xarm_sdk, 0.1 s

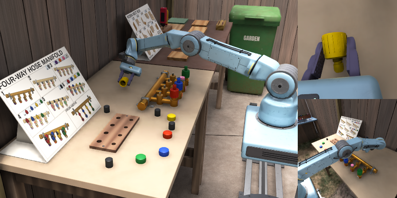R 775 -44 54, 12 75 -65, 97 5 24, 37. Camera 204 1311 662, 27 -86 -44, -95 -30 0
arm.set_servo_cartesian([774.8, -44.1, 54.5, 160.1, -45.9, 107.5])
arm.set_gripper_position(433)

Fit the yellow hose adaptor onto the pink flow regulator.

arm.set_servo_cartesian([762.6, -43.0, 86.4, 147.3, -37.0, 129.5])
arm.set_gripper_position(317)
